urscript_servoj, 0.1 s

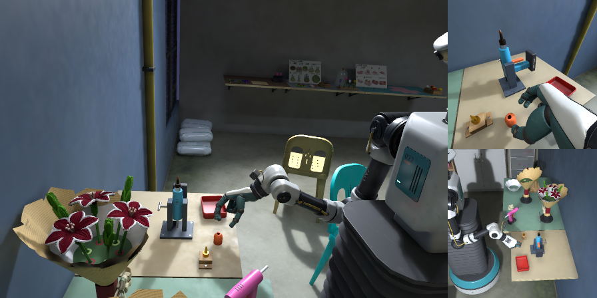R joints -2 9 121 1 -69 66, 469 -258 73, 41 45 -79, 67 -74 -7, 45, tips 15 17 124, 24 77 125, 6 77 125, -10 41 65, -21 39 59. Torso joints 349. Base. Camera 602 582 697, -12 -91 -39, -99 10 7
servoj([-0.0421, 0.1554, 2.1107, 0.0104, -1.2112, 1.1561])
rq_move(135)
set_thumb([0.015, 0.017, 0.124])
set_index([0.024, 0.077, 0.125])
set_middle([0.006, 0.077, 0.125])
set_ring([-0.010, 0.041, 0.065])
set_little([-0.021, 0.039, 0.059])
set_torso([0.349])
set_base([0.000, 0.000, 0.0000])

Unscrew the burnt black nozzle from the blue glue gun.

servoj([-0.0402, 0.1757, 2.1329, 0.0254, -1.2355, 1.1671])
rq_move(133)
set_thumb([0.015, 0.016, 0.124])
set_ring([-0.010, 0.040, 0.065])
set_little([-0.021, 0.039, 0.060])
